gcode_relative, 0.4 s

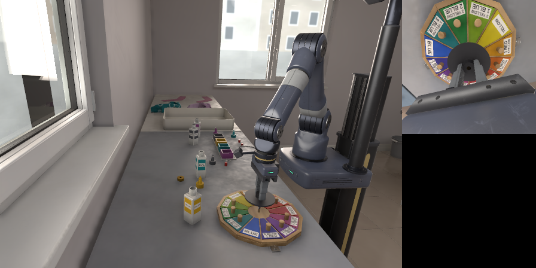R 395 316 88, 1 0 -100, 2 -100 0, 25. Base. Camera 678 1009 531, -11 -94 -32, -99 10 3

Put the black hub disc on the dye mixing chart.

G91 G1 X-1.5 Y1.4 Z-8.2 A0.0 B0.0 C0.0 S0.2
